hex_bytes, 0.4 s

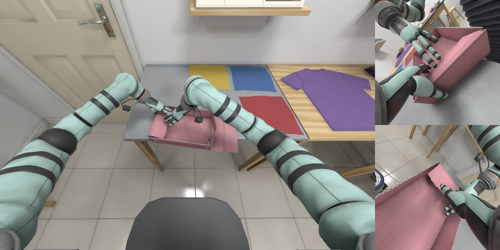R -15 462 312, 27 96 7, -96 26 15, 25, tips 46 87 62, 23 122 80, 3 128 83. L -135 499 369, 0 100 0, -99 0 12, 76, tips 17 -28 107, 20 -115 87, 3 -120 94. Base. Head 0 45. Camera 1280, 0 84 54, 100 0 0

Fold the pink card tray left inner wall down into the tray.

80680F822800800800ADB8008008008008008007FC7EB81E80180B7F5800800800131800800800800800800800800800800800800800800
